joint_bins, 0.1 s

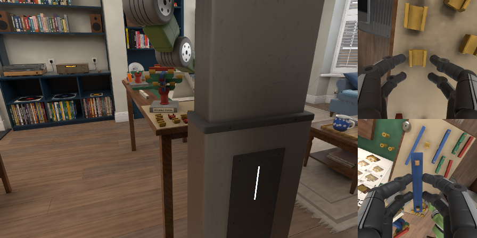R joints 15 32 64 22 106 164 -117, 604 -334 1201, 0 0 -100, -89 -46 0, 13, tips 18 -14 146, 18 15 146, -18 15 146, -18 -14 146. L joints -48 2 30 57 145 108 28, 369 -122 845, 0 0 -100, 97 25 0, 41, tips 18 29 146, 18 -28 146, -18 -28 146, -18 28 146. Torso joints 843. Base. Camera -531 296 1158, 91 -27 -33, -29 -96 -1

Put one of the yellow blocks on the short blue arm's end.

128 128 128 128 128 128 128 0 128 128 128 128 128 128 128 128 128 128 128 128 128 128 128 128 128 127 128 83 128 128 128 128 128 128 128 128 128 128 128 128 128 128 128 128
